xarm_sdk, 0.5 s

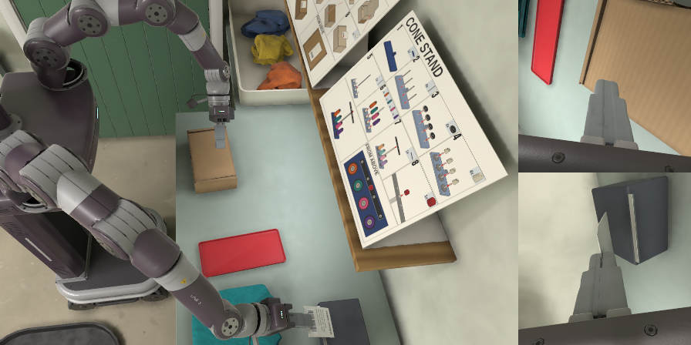R 644 -537 156, 87 -3 -50, -50 1 -87, 0. L 493 28 123, -3 -70 -72, -14 71 -69, 0. Base. Camera 441 -700 1075, 14 53 -83, 99 -15 7
right.set_servo_cartesian([643.6, -536.9, 156.2, -119.8, -0.2, -92.0])
right.set_gripper_position(3)
left.set_servo_cartesian([493.1, 28.3, 122.8, -136.2, -7.0, -175.6])
left.set_gripper_position(0)
base.move(0.0, 0.0, 0.0)

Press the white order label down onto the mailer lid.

right.set_servo_cartesian([604.4, -440.8, 155.3, -119.9, -0.2, -90.8])
right.set_gripper_position(0)
left.set_servo_cartesian([492.9, 28.8, 122.9, -136.3, -7.0, -175.6])
left.set_gripper_position(2)
base.move(-0.2, 0.1, 0.0)
